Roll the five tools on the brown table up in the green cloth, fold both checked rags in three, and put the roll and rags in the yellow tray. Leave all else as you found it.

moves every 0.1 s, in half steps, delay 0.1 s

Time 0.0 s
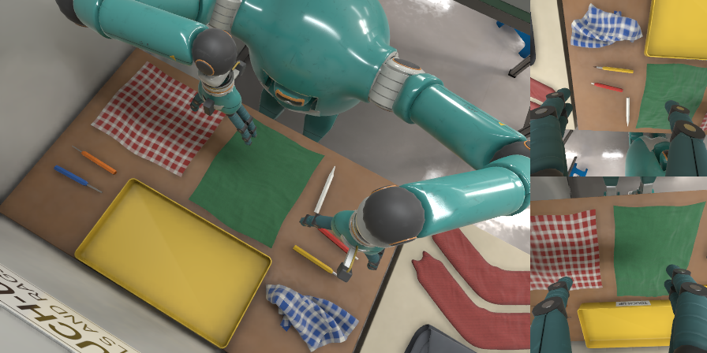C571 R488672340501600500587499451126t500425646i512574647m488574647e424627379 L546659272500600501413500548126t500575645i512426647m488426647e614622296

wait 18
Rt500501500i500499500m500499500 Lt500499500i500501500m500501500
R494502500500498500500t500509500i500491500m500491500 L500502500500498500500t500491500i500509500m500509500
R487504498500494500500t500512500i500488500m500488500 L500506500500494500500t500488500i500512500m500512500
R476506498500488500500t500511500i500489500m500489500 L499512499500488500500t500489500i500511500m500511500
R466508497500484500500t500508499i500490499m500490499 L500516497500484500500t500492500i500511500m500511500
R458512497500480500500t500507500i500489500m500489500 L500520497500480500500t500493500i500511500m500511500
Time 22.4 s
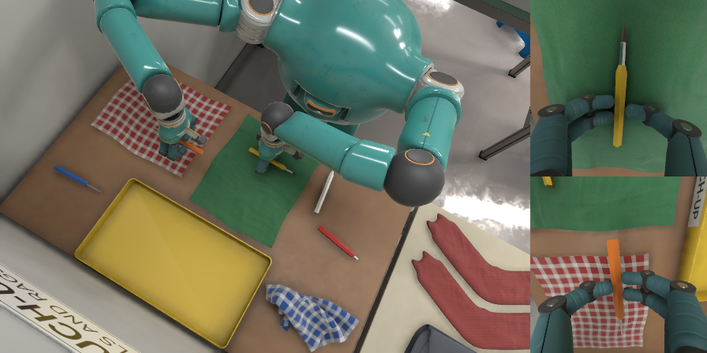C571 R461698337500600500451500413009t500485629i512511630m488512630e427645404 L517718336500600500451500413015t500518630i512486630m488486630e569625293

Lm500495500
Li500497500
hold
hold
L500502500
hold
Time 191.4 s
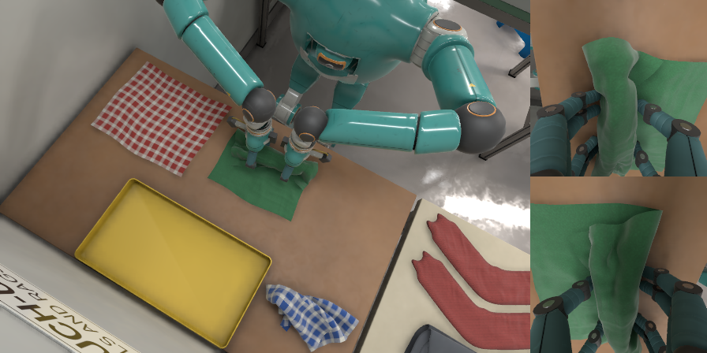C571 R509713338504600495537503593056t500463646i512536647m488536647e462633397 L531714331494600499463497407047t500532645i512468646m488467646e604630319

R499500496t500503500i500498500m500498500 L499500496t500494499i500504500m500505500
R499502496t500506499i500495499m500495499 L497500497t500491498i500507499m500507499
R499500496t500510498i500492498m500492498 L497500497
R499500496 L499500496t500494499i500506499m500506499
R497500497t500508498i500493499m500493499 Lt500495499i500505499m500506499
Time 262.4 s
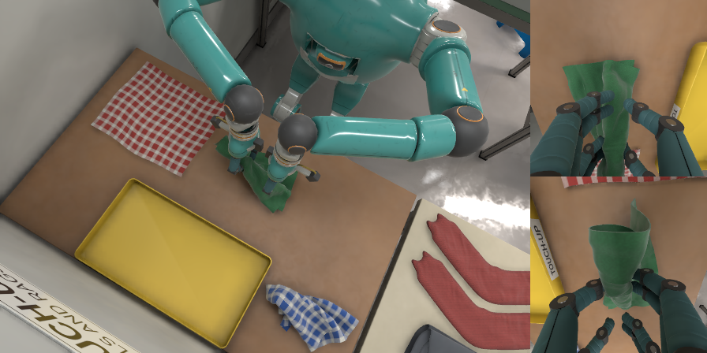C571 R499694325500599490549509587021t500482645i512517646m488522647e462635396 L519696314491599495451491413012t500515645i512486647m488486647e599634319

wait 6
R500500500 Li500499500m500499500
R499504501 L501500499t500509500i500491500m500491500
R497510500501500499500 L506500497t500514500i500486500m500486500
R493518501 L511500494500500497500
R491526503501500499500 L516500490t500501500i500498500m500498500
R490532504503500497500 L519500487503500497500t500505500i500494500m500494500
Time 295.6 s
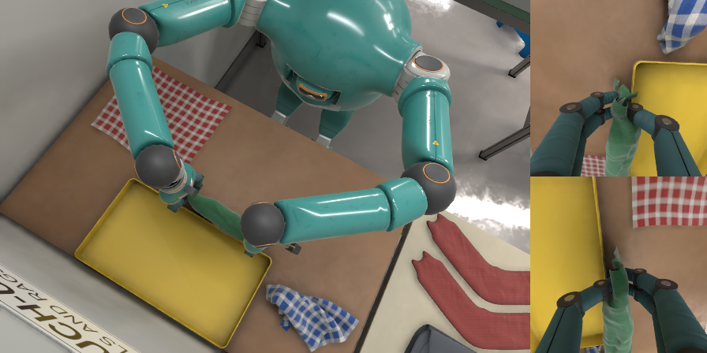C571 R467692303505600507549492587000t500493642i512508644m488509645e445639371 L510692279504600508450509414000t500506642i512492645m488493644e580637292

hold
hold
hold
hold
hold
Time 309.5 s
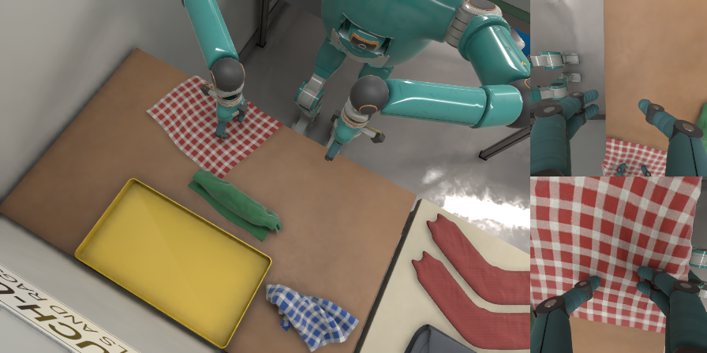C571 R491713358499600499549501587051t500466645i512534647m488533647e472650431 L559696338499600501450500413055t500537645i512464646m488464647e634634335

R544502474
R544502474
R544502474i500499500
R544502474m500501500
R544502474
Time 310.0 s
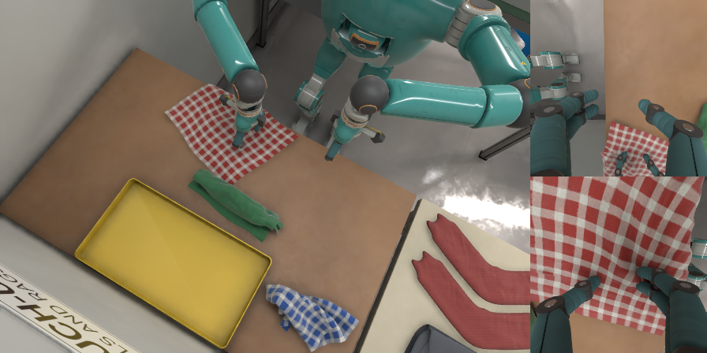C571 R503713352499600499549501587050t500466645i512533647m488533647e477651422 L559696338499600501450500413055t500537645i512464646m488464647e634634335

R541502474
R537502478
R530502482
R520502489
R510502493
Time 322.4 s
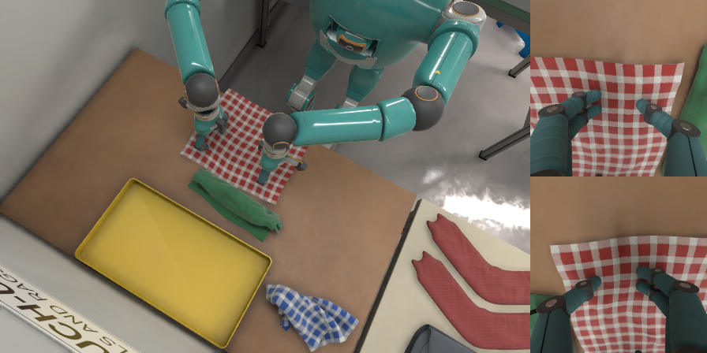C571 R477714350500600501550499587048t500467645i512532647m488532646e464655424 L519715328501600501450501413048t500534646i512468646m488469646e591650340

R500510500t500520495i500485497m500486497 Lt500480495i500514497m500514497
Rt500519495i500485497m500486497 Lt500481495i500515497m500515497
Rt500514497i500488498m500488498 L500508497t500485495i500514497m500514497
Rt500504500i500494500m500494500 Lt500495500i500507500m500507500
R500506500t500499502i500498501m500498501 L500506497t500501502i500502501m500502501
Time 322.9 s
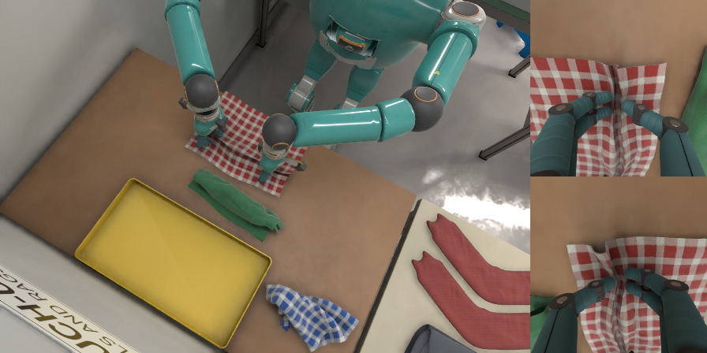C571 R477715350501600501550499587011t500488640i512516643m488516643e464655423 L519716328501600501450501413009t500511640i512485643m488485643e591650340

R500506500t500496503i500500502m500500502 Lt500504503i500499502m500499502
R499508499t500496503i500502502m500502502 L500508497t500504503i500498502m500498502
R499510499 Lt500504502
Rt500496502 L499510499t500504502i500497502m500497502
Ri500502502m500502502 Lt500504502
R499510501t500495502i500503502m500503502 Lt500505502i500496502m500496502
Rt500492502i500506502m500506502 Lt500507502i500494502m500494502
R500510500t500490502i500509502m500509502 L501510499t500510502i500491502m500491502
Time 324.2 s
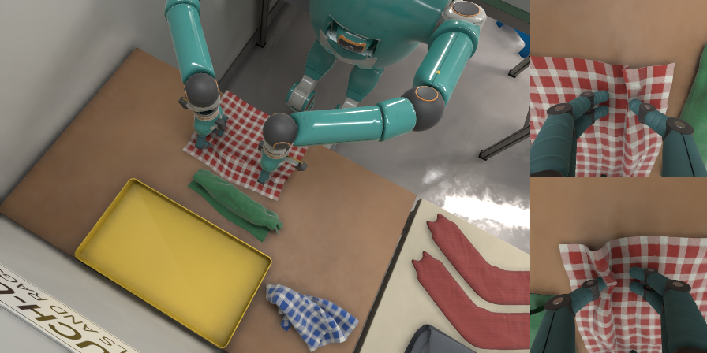C571 R477714350500600501550499587030t500477645i512524646m488523646e464655423 L519715328500600501450501413029t500524644i512478645m488478645e592650340

R499508501t500501500i500499500m500499500 Lt500499501i500500501m500500501
Rt500512497i500490498m500490498 L500510500t500489497i500508498m500508498
Rt500523492i500481495m500481495 Lt500479493i500516496m500516496
Rt500527488i500479493m500479493 Lt500477491i500518494m500518494
R499506499t500521490i500482494m500482494 Lt500482492i500516495m500516495
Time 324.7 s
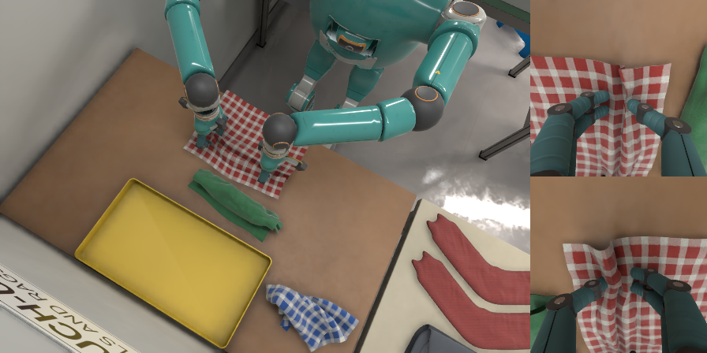C571 R477714350500600501550499587017t500485643i512519644m488518644e464655424 L519715328501600501450501413017t500517643i512482644m488482644e591650340

R500504500t500508498i500491498m500491498 L500504497t500492498i500508498m500508498
R500504500t500501502i500496501m500497501 L501504499t500500502i500502501m500502501
R500508500t500498503i500499501m500500501 L500506500t500503503i500500502m500499502
Rt500496503i500501501m500501501 L501508499t500504503i500499502m500498502
Rt500496503i500502502m500502502 L500510497t500505503i500497502m500497502
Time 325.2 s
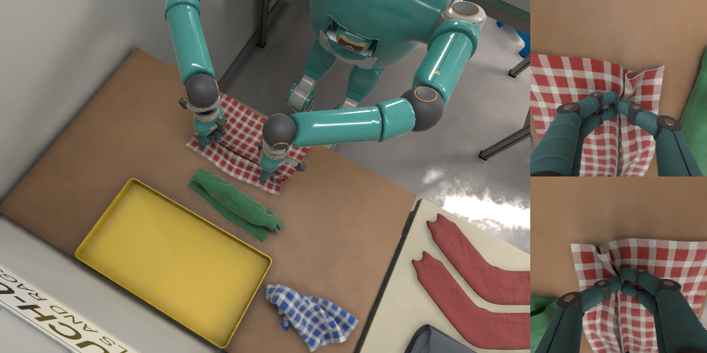C571 R477715350500600501550499587000t500495640i512509643m488509643e464655424 L519716328501600501450501413000t500507640i512492643m488492643e591650340

Rt500495503i500503502 Lt500505503i500497502m500497502
Rt500494503m500503502 Lt500506503i500496502m500496502
Rt500494503i500504502m500504502 Lm500496502
R499510499t500492503i500505502m500506502 Lt500508504i500494503m500494503
Rt500490504i500507503m500507503 L501510499t500509504i500492503m500492503
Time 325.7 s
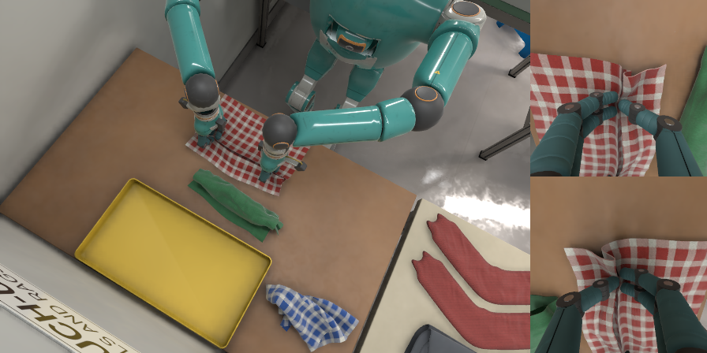C571 R477714350500600501550499587000t500492642i512510644m488509644e464655424 L518716328500600501450501413001t500509642i512491644m488491644e591650340

R499510501t500490503i500507502m500507502 Lt500510504i500492503
R499510501t500490503i500507502m500507502 Lt500510503i500492502m500492502
Rt500490503i500507502m500507502 L499512499t500510503i500492502m500493502
R499510499t500498502i500500501m500500501 L499510499t500507503i500495502m500496502
Rt500505499i500495499m500495499 Lt500500501i500500501m500500501
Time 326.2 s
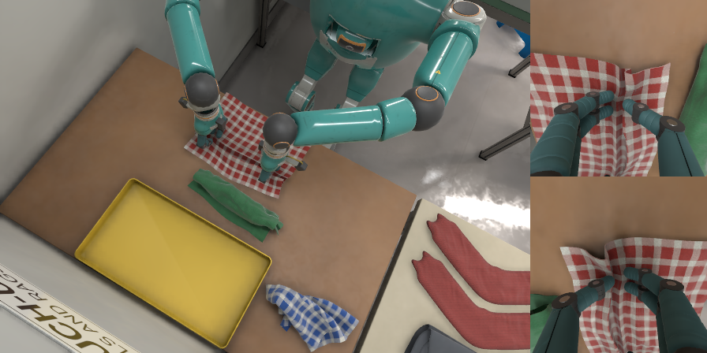C571 R477714350500600501550499587013t500485644i512516646m488516646e464655424 L519715328500600501451501413013t500515644i512485646m488485646e592650340

Rt500512496i500489497m500489497 Lt500493498i500506499m500506499
R499510501t500514494i500488495m500488495 Lt500487495i500511496m500510496
Rt500514493i500488495m500487495 L501510499t500480491i500516494m500516494
Rt500510496i500492497m500491497 L501506499500500500500t500483491i500514494m500514494
R500506500t500516492i500487495m500486495 L501506499t500482490i500515494m500515494
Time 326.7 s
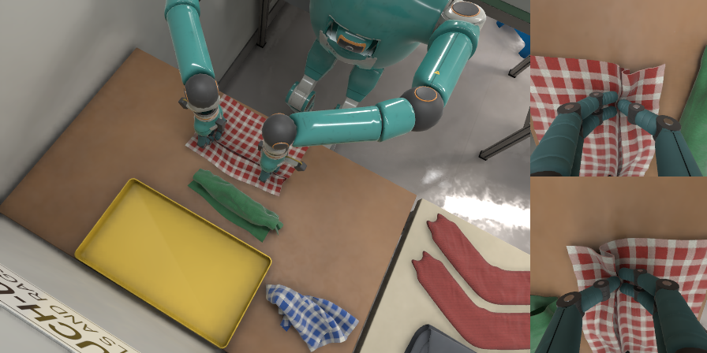C571 R477714350500600501550499587000t500494641i512508643m488508644e464655424 L518716328501600501450501413000t500506641i512492643m488492643e591650340

Rt500517491i500486494m500485494
L500508500t500484491
R499508501t500516491m500486494 Lt500485492i500512495m500513495
R499510501t500514493i500488495m500488495 Lt500486493i500511495m500511495
Rt500513493i500489495m500489495 Lt500487494i500510496m500510496
Rt500519489i500484492m500484492 L500510497t500481489i500515493m500515493
Rt500521488i500483492m500483492 Lt500480488i500516492m500517492
R497508500t500521487m500482491 Lt500480487i500517491
Ri500482491 L500510500
hold
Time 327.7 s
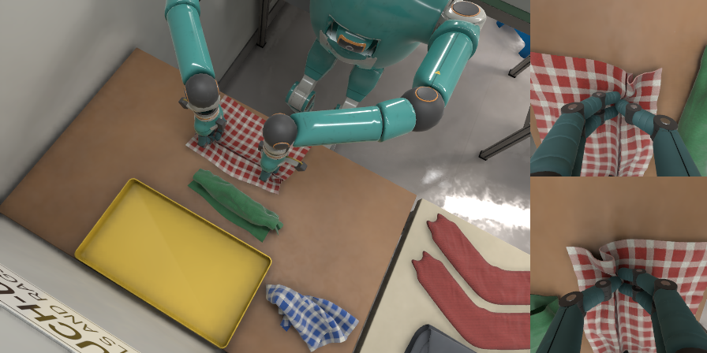C571 R477714350501600501549499587000t500495641i512507644m488506644e464656424 L518716328500600501450501413000t500504641i512494644m488493644e592650340

R499510501
hold
hold
R497508500
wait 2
R499506501500500500500 L501506499
R499500504499500501500 L501502501497500500500
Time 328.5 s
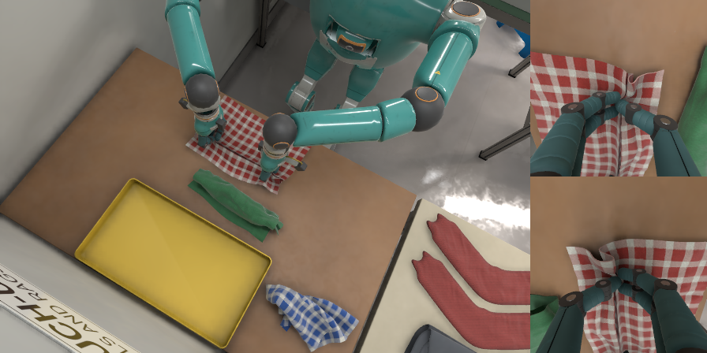C571 R477714350500600501549499587000t500495641i512507644m488506644e464656423 L518716328500600501451501413000t500504641i512495644m488493644e592650340

R501492507497500503500 L503492503496500501500
R503482509494500503500 L506482506494500503500
R505476514493500504500 L508474511493500504500i500516492
R508474520491502506500 L511474517491500506500
R511476523490502507500 L514476520491500506500
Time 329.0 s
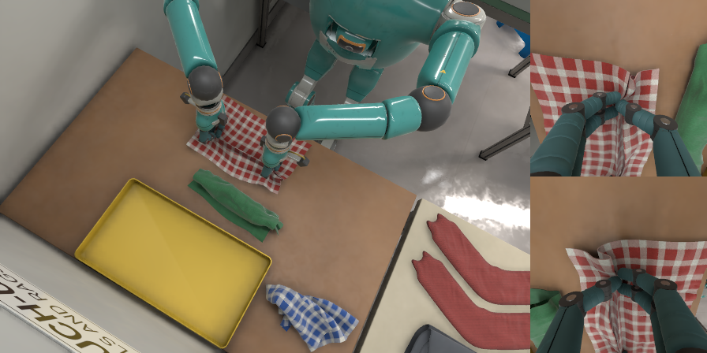C571 R478711352498600497549504587000t500495641i512507644m488505643e462654427 L519712329498600496451496413000t500504641i512495643m488494644e595647339

R512478524489500506500 L515478521490500504500t500480487m500518491
R514480526489500506500 L517482526490500504500
R514484528490500507500 L515486527489500506500
R515488530490500507500 L518490527490500507500
R515492530489500506500 L519492529490500507500
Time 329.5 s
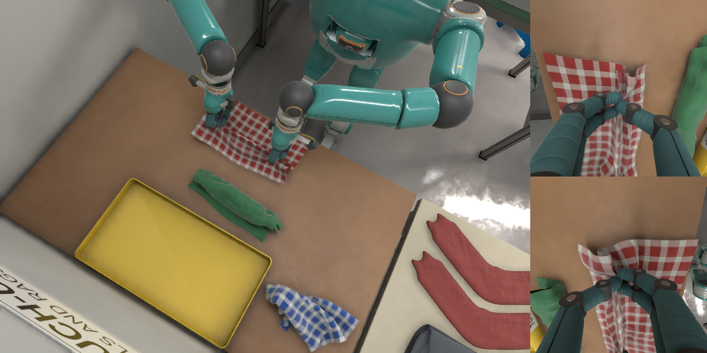C571 R482706358492599487549515586000t500495641i512507644m488505643e459650436 L523707336493599487451485414000t500504641i512495644m488494644e601640337

R514496528490500507500t500520488 L518494527489500506500
R512498524491500506500 L515498524491500506500
R508498517494500503500 L511498514494500503500
R504498510496502501500e498490513 L507500507496500501500
R500498506
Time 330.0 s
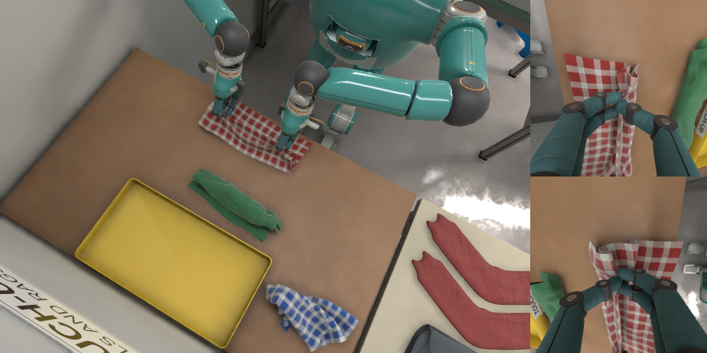C571 R486704365488597478548525584000t500496641i512507644m488505644e456649443 L527705342488597478452475416000t500504641i512495644m488494644e606636337

hold
hold
hold
R500502503499500501500 L503502503
R501504507497500503500 L506504509497500500500
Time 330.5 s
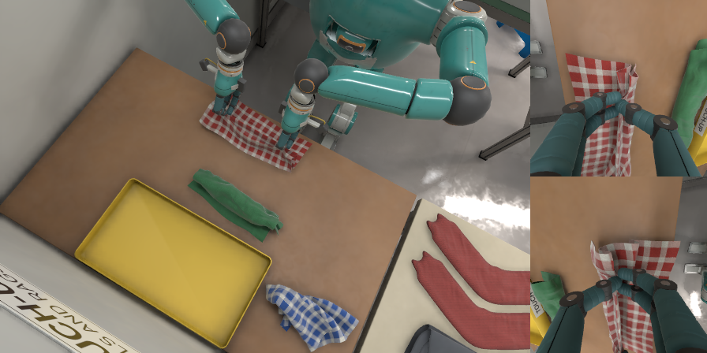C571 R486704365487597477548526584000t500496641i512507644m488505644e456648444 L527705342487597477452474416000t500504641i512495644m488494644e606636337

R505508514496500504500 L508506514494500503500
R511510520491500506500 L513510519491498506500
R515512524490500507500 L515512524490498507500
R515514527489500508500i500481491 L515514527487500507500
R515516527487500507500 L515516527487500507500e496488507
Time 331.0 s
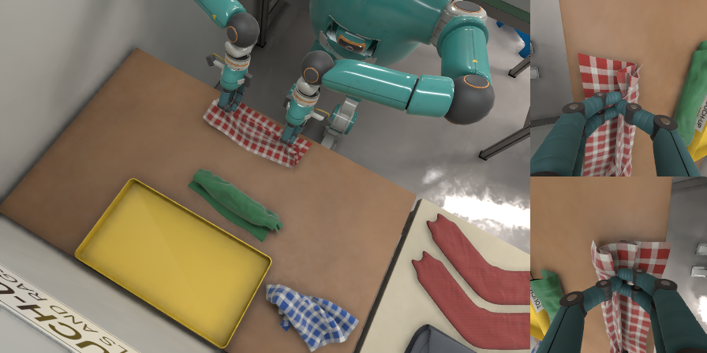C571 R489706370483594471546534582000t500496641i512507644m488505644e455648447 L530707348483594471453466418000t500504641i512495644m488494644e607635337

R515518527487500507500m500484492 L515518527487500507500
R512518524487500507500 L512516524489500506500
R510516519490500507500t500520487 L510516519490500504500i500516491
R507512513493500504500t500521487m500483491 L507512513493500504500t500480487
R506506509 L506508509496500504500
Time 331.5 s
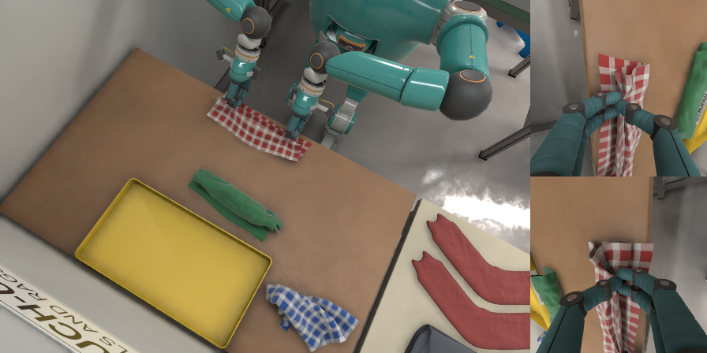C571 R492711376477589461543546578000t500496641i512507644m488504644e454650452 L533711354478589461455455423000t500504641i512495644m488494644e605634338

hold
hold
Ri500481490
hold
R500502500 L501500499501500499500
R501504501507500496500 L501504499509500494500
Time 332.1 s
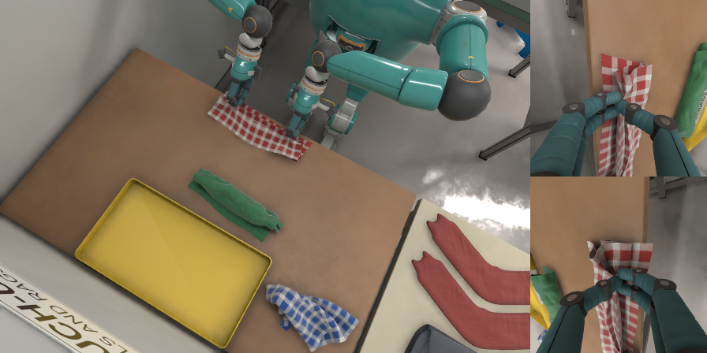C571 R492711376477589460544546577000t500496642i512507644m488504644e454650453 L533712354477589460456453423000t500504641i512495644m488494644e604634338

R501504501514500492500 L500506497514500492500
R501504501517500489500 L499506496517500489500
R501506501517500489500 L500506497519500487500
R500506503520500489500 L499506499520500489500
R500504503519500490500 L499506499519500490500t500482489i500515492m500516492
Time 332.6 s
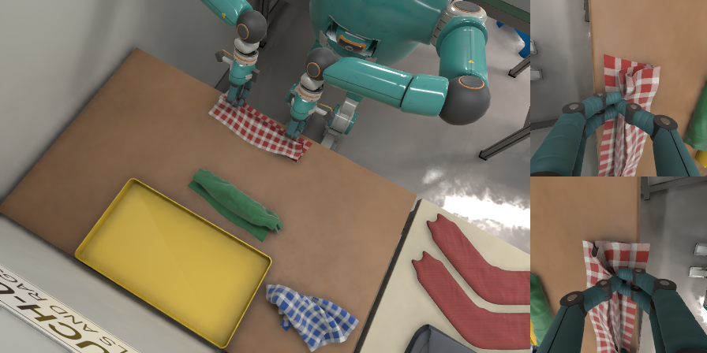C571 R493713377484595472547532582000t500496642i512507644m488504644e454650451 L533714354485595473453469418000t500504641i512495644m488494644e605636337

R501504504516500490500t500515492i500486494m500489495 L501506499516500490500t500487493i500510495m500512495
R501502504513502493500t500501500i500497499m500500499 L501502501513500493500t500489494i500508496m500510496
R501500504513502493500t500492504i500505502m500508503 L501500504513500493500t500493497i500505498m500506498
R501500504513500493500t500488504i500508502m500511503 L504500504513500493500t500504501i500496501m500498500
R501500504513500493500t500487503i500509501m500511502 L504500504511500492500t500511503i500490502m500492502
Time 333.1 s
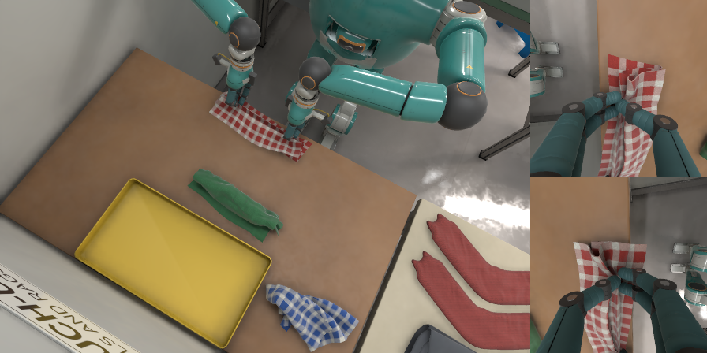C571 R494713379492599486549516585000t500492644i512509646m488508645e455651448 L534714355492599487451485414000t500505642i512495644m488493644e606639336

R504498504510500493500t500493501i500506501m500506501e504494490 L501500504510500493500t500512504i500490503m500491503
R504498504509500494500t500496500i500504500m500504500 L501500504507500496500t500512503i500490502m500490502
R501500504506500497500t500497500i500504500m500503500 L503500506506500497500
R501502504504500499500t500496500i500504500m500504500 L504500504506500497500t500507500i500495500m500495500
R503500506504500499500i500504500 L503500503t500506500i500496500
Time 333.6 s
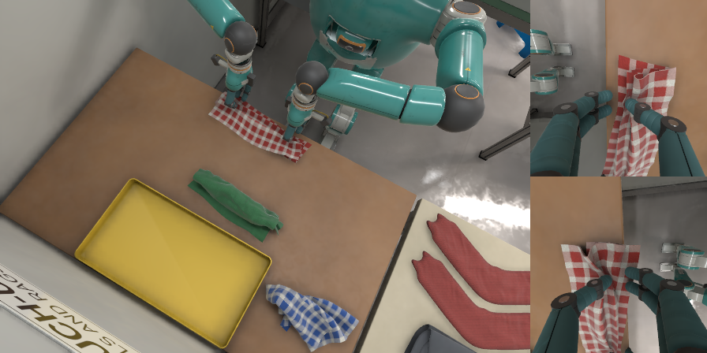C571 R494713380496600494550507586019t500481646i512517646m488517647e455650446 L535714356497600494450494413019t500519645i512483647m488483647e605641335

R504498504503500497500t500496500i500504500m500504500 L501500504503498497500t500507500i500496500m500496500
R503498503503500497500i500504500m500504500 L503500506504498496500t500507500i500495500m500496500
R501500504506500497500t500496500i500504500m500504500 L501500504504500499500t500507500m500495500
R503500506t500497500i500503500m500504500 L501500504504500499500t500507500i500495500m500495500
R503500503503500497500t500496500i500504500m500504500 L504500504504500499500t500506500i500496500m500496500
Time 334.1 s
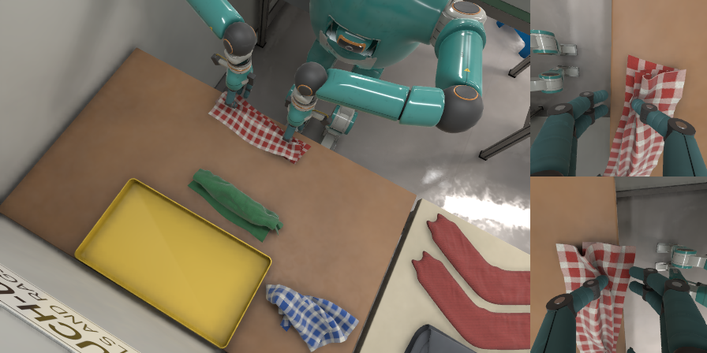C571 R495713381499600498550503587030t500476646i512523647m488523647e455650446 L535714357499600498451498413034t500528645i512477647m488477647e605641335

R501500504503500497500t500497500 L503500506503500497500t500506500i500495500m500495500
R501500504506500497500t500495500i500505500m500505500 L501500504504500496500i500496500
R503500506 L501498504
L501500501503500500500t500501500
Rm500501500 Lt500499500
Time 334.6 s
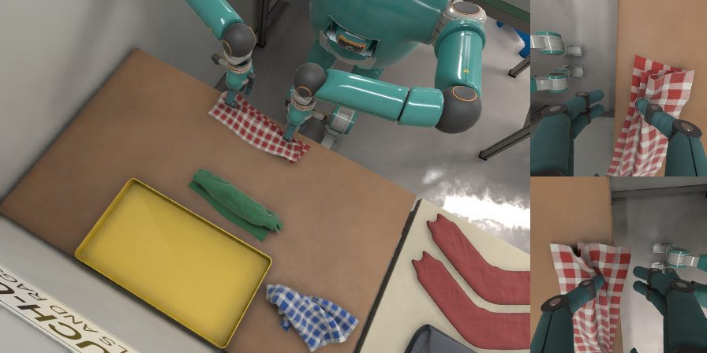C571 R496713383500600501550499587041t500470646i512528647m488529647e455650445 L536714359501600501451502413046t500534645i512471647m488472647e605642335

Lt500497500
hold
R500498500t500499500i500501500m500501500 L500498500i500498500m500498500
R500492497 L500492500
R497484494t500496500i500504500m500504500 L500484500t500502501i500496500m500496500e500482506
R494472489500498500500 L496470496497502500500t500502500e501476507
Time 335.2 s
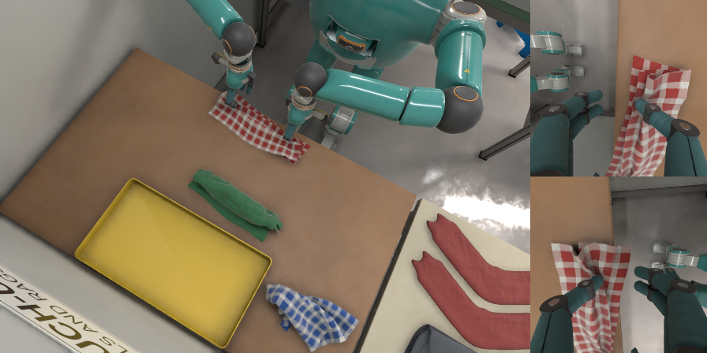C571 R496712382500600501550499587044t500469646i512530647m488530647e456650445 L536713359501600502451502413045t500532645i512470647m488470647e605642335

R493462482 L492460489496502501500
R486464463496500501500 L478464474497500503500
R479472447494500503500 L465472459496500501500
R477478439494500503500 L458478451494500503500
R475482435t500497500i500503500m500503500e515496461 L455480449494500503500t500503500i500497500m500497500
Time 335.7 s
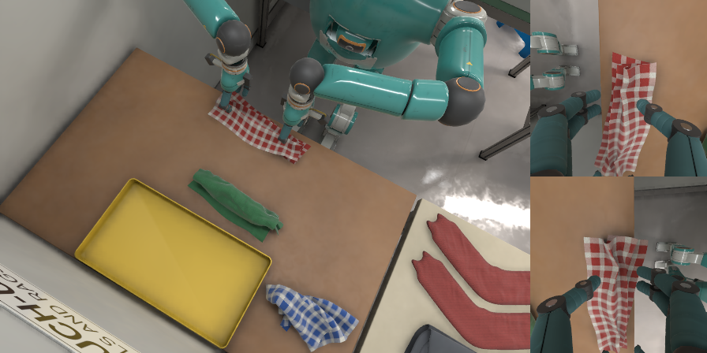C571 R492703373499600498549502587050t500466646i512533647m488533647e457648441 L530704352500600498450498413049t500534645i512467647m488467647e604638337

R474490436497500503500e516494462 L458488446496500504500
R472498437496500504500 L461496446496500504500
R472504446i500501500 L467504449
R474506453496500501500 L472506454496500501500
R482508467 L481508466
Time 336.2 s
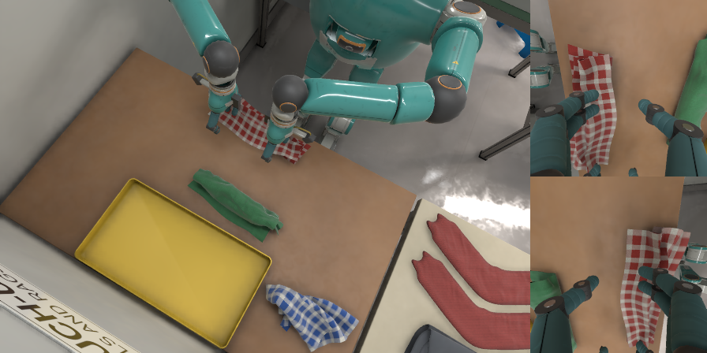C571 R485702356497600495549505587055t500463646i512535647m488535647e461648431 L520703337497600495450494413055t500537645i512465647m488465647e597640340

R489504480 L489506480
L496502490
L499500499
R500500500
hold
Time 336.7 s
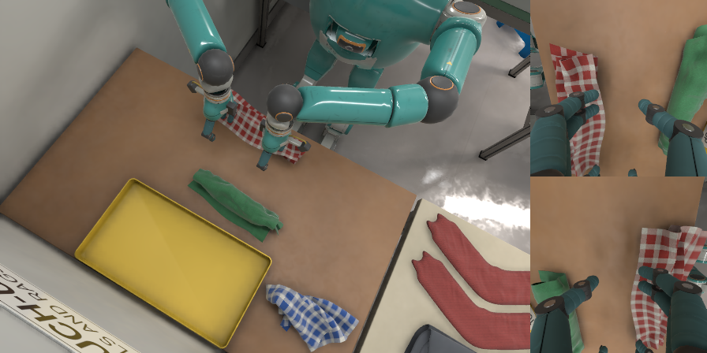C571 R483703353497600494549507587055t500463646i512535647m488535647e463649428 L518704333497600494450493413055t500537645i512465647m488465647e594642340

Rt500501500m500499500
R500504500t500505499i500496499m500496499 L496502501t500495499i500504499m500504499
R501508501t500502500i500498500m500498500 L493506504499500501500t500498500i500502500m500502500
R503514506499500501500t500507499i500495500m500495500 L487512507497500503500t500493499i500506499m500506499
R504520507t500499500i500500501m500500501 L483516508496500504500t500500501i500500501m500500501
R504526507499500501500t500499500 L479522510496500504500
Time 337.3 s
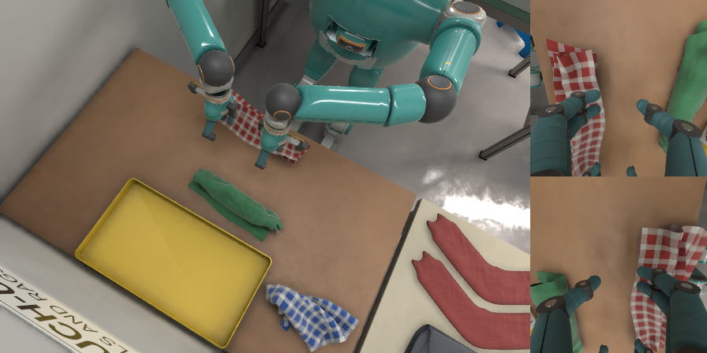C571 R483704353496600494549507587049t500467645i512533646m488533646e462650428 L516705334496600493450492414049t500533645i512467646m488468646e593642341

R501530507i500501500m500501500 L480528511494500503500
R503528506497500500500 L486530508t500501500m500499500
R501526504 L494528506
R501518501 L500520503
R500510500 L501512501
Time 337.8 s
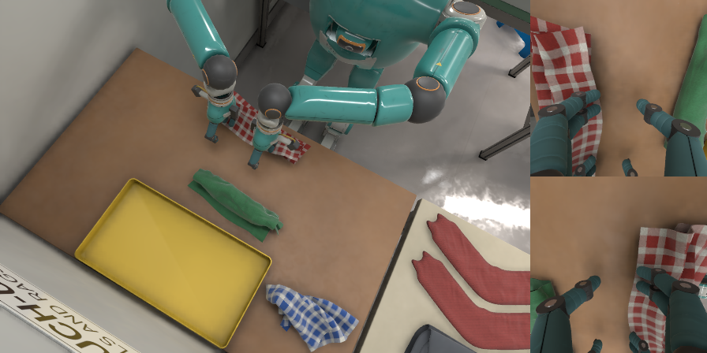C571 R484711355496600492549509587049t500466645i512533647m488532647e461653430 L512712336494599489451488414050t500534646i512467647m488467647e590645342

R500504500 L500506500
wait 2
Li500500499
hold
R500502500 L500502500
hold
R499502499 L500504497
R494502491m500501500 L496504493
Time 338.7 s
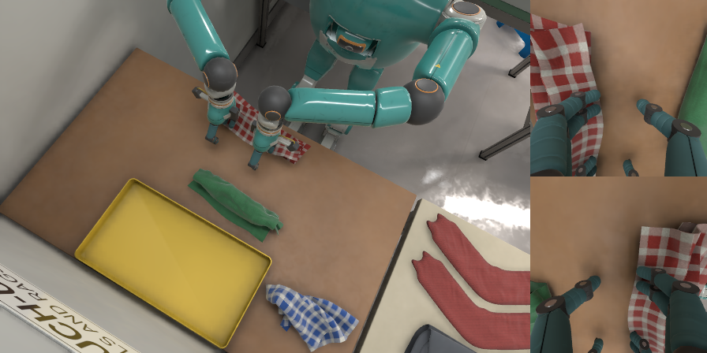C571 R484713355496600492549509587049t500466645i512533646m488532647e461654430 L512714337494599489451488414050t500534645i512467646m488467647e590646342

R490502484 L492504486
R490502481 L489504483
R489500480i500501500 L490502481
R489500480 L492502483
R489502480 L490502484
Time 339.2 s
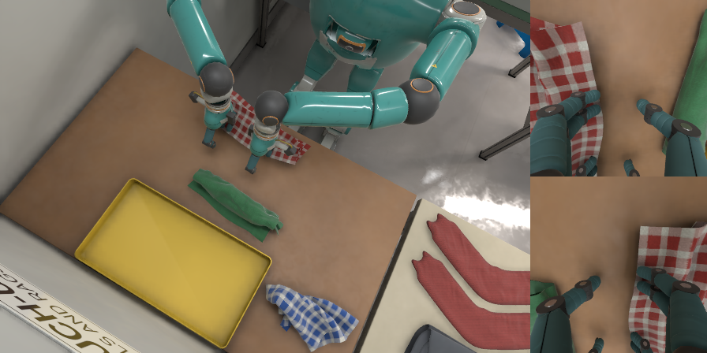C571 R482713351496600492549509587050t500466645i512533646m488533647e462655427 L510714333494599490450488414050t500534645i512467646m488467647e588648343

R490500481 L490502484
R489500480 L489502483
R489502480 L490502481
R489500480i500499500 L490502484
R487500481 L490500484
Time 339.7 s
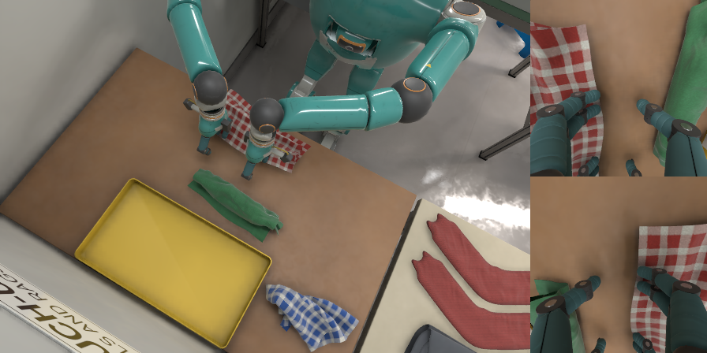C571 R479713346496600492549509587050t500466645i512534646m488533647e464655423 L508714329494599490451488414050t500534645i512467646m488467646e585649344

R489502480 L489500483
R490502481 L489502483m500501500
R489500483 L492502486
Rm500499500 L496502490
R499502496
